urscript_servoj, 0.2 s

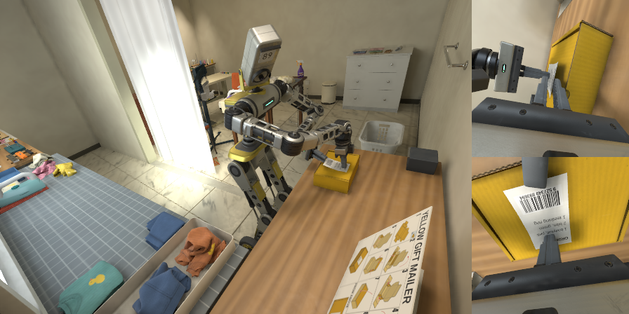R joints 76 6 -89 74 69 -83 68, 491 26 88, 14 0 -99, -2 100 0, 0. L joints 44 36 -105 122 135 76 12, 391 33 99, 92 -33 -19, -21 0 -98, 12. Torso joints 418. Base. Camera 677 -975 773, -56 64 -52, 80 58 -15
servoj([1.3253, 0.1058, -1.5494, 1.2889, 1.2127, -1.4449, 1.1856]) # right
rq_move(255) # right
servoj([0.7748, 0.6258, -1.8274, 2.1371, 2.3496, 1.3264, 0.2121]) # left
rq_move(227) # left
set_torso([0.418])
set_base([0.000, 0.000, 0.0000])

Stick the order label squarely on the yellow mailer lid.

servoj([1.3190, 0.1047, -1.5542, 1.2823, 1.2082, -1.4374, 1.1834]) # right
rq_move(254) # right
servoj([0.7581, 0.6717, -1.8472, 2.1920, 2.3112, 1.3356, 0.2080]) # left
set_base([0.000, 0.000, 0.0001])
